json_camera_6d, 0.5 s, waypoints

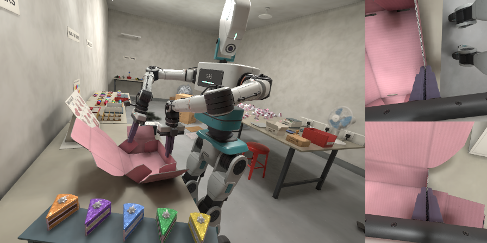R -290 102 916, -37 92 16, -45 -32 83, 3. L -75 173 865, -13 95 30, 88 -3 47, 2. Base. Camera 1236, 13 -95 -29
{"right": {"position": [-0.290, 0.102, 0.916], "rotation": [-0.815, -0.238, -0.529, -0.447, -0.324, 0.834], "gripper": 0.003}, "left": {"position": [-0.075, 0.173, 0.865], "rotation": [-0.453, -0.324, 0.830, 0.882, -0.030, 0.470], "gripper": 0.002}, "base": [0.000, 0.000, 0.000]}

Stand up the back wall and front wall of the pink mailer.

{"right": {"position": [-0.279, 0.105, 0.923], "rotation": [-0.771, -0.329, -0.546, -0.450, -0.327, 0.831], "gripper": 0.000}, "left": {"position": [-0.078, 0.175, 0.864], "rotation": [-0.473, -0.321, 0.821, 0.871, -0.029, 0.490], "gripper": 0.000}, "base": [0.000, 0.000, 0.000]}
